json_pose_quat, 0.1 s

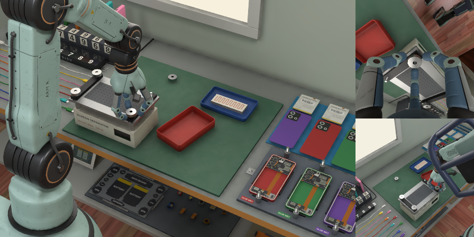R 312 -7 145, 1 -1 -100, -35 94 -1, 37, tips 0 -27 147, 23 13 146, -23 13 146. Base. Camera -679 -787 1222, 63 40 -66, 52 -85 -2
{"arm": {"position": [0.312, -0.007, 0.145], "rotation": [0.004, -0.176, 0.984, -0.003], "gripper": 0.037, "thumb": [0.000, -0.027, 0.147], "index": [0.023, 0.013, 0.146], "middle": [-0.023, 0.013, 0.146]}, "base": [0.000, 0.000, 0.000]}

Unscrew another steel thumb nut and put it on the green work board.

{"arm": {"rotation": [0.004, 0.059, 0.998, 0.000], "index": [0.024, 0.013, 0.147], "middle": [-0.023, 0.013, 0.147]}}
